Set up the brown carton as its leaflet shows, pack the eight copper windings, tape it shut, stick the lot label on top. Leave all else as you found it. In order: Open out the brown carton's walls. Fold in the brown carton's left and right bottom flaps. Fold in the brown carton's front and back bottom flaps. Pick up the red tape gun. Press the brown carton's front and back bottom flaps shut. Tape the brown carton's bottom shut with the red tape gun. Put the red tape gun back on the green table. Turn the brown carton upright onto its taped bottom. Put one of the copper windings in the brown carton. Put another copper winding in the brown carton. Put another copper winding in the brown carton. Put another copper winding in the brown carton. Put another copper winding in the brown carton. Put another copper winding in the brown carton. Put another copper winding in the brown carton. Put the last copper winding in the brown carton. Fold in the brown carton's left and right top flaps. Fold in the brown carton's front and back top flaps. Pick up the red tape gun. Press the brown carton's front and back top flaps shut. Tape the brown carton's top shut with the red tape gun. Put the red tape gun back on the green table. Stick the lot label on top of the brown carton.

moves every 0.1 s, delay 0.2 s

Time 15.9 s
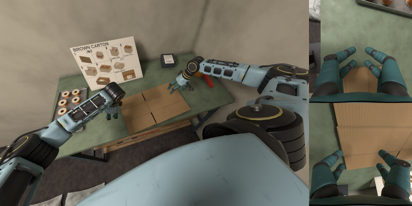C557 R537639370473596509413480454080t519452631i519548631m481548631r481452631e600562309 L435640323457590500465483592020t519518631i519482631m481482631r481518631e415583260 E472557

hold
hold
hold
R499507499 L501509500
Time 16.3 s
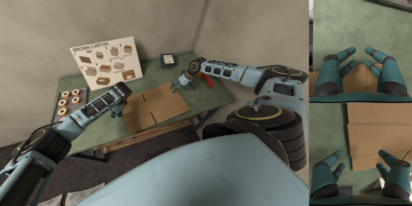C557 R541642373473596509413480455080t519452631i519548631m481548631r481452631e600564310 L438643326454589499466483593020t519518631i519482631m481482631r481518631e420583263 E472557

R498515498 L501518499
R498520497 L501524498
R498519497 L501525498
R498517497 L501522499
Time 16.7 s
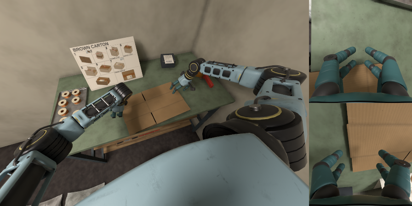C557 R540645373473596509413480455080t519452631i519548631m481548631r481452631e599566310 L438646326454589500466483593020t519518631i519482631m481482631r481518631e422585263 E472557

R498514497 L501518499
R499509498 L500511498
L500505498
hold
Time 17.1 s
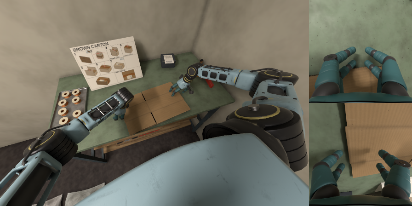C557 R540651373473596509413480455080t519452631i519548631m481548631r481452631e597568311 L438654326454589499466483593020t519518631i519482631m481482631r481518631e425587263 E472557

R499500499
hold
Lm500497502
hold
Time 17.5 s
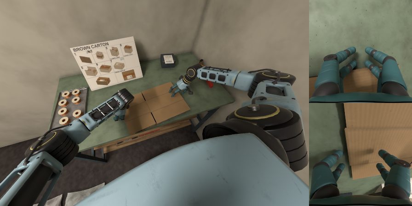C557 R540652373473596510413480455080t519452631i519548631m481548631r481452631e597568312 L438654326454589500466483593020t519518631i519482631m481484630r481518631e425587263 E472557

R499499499 L500501500
R495501498 L502501501m500496502
R490503496 L505501503
R487505495 L507501504
R486505494 L508501504501500499500m500495502
R490498495 L505502502503500495500
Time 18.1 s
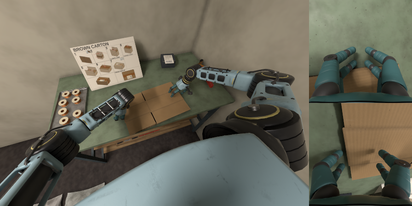C557 R538652373473596510413480455080t519452631i519548631m481548631r481452631e596569312 L439654327455589500466483593020t519518631i519482631m481484631r481518631e426586264 E472557

R494491496 L502502500505500490500
R496484498 L499503498507499487500m500495502
R497482498 L498503497508499485500
R496481498t500504500 L498503497508500485500m500494502
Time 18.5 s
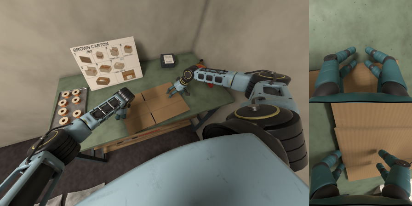C557 R535652371473596510413480455083t519449631i519548631m481548631r481451631e596569312 L441654328460592502465483592020t519518631i519482631m481483631r481518631e423587262 E472557

R496482498t500505500 L498503498508500485500
R496482498t500506500 L498502498508500485500
R495482497t500507501r500501501 L498502498508500485500
R494481497t500508501 L498502497508500484500
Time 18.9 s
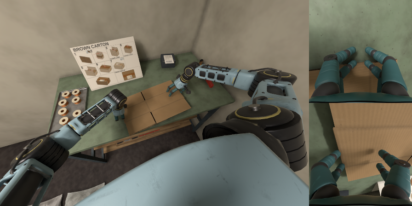C557 R535646371473596510413480455084t519448630i519548631m481548631r481451631e598567312 L440655328476597511462481590020t519518631i519482631m481483631r481518631e414589255 E472557

R493479496499500501500t500509501 L499502498508500485500
R489470494t500510501 L500502498506500489500m500495501
R483460491499500502500t500507501i500497500m500497500 L501501498
R476454488t500509502i500492501m500492501r500507501
